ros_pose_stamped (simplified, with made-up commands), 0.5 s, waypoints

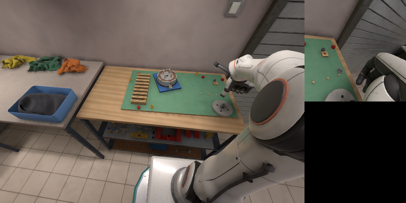R 559 -253 917, 3 -1 -100, 62 -78 3, 25, tips 24 34 154, 24 99 157, 9 61 105, -14 57 94, -30 56 85. Base. Head 5 52. Camera 16 163 1466, 62 6 -78, 9 -100 0
pose: {position: {x: 0.5586, y: -0.2528, z: 0.9169}, orientation: {x: 0.943, y: 0.331, z: 0.011, w: 0.010}}
gripper: {position: 0.0250}
thumb: {thumb_x: 0.0240, thumb_y: 0.0340, thumb_z: 0.1543}
index: {index_x: 0.0237, index_y: 0.0990, index_z: 0.1565}
middle: {middle_x: 0.0089, middle_y: 0.0615, middle_z: 0.1051}
ring: {ring_x: -0.0137, ring_y: 0.0567, ring_z: 0.0941}
little: {little_x: -0.0303, little_y: 0.0556, little_z: 0.0846}
base: {forward: 0.0000, left: 0.0000, turn_left: 0.000}
head: {pan: 0.093, tilt: 0.900}

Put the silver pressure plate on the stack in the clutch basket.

pose: {position: {x: 0.5423, y: -0.2781, z: 0.8176}, orientation: {x: 0.955, y: 0.296, z: 0.003, w: 0.012}}
gripper: {position: 0.0251}
thumb: {thumb_x: 0.0240, thumb_y: 0.0337, thumb_z: 0.1543}
middle: {middle_x: 0.0089, middle_y: 0.0615, middle_z: 0.1049}
ring: {ring_x: -0.0137, ring_y: 0.0567, ring_z: 0.0942}
little: {little_x: -0.0299, little_y: 0.0557, little_z: 0.0839}
base: {forward: 0.0000, left: -0.0001, turn_left: 0.000}
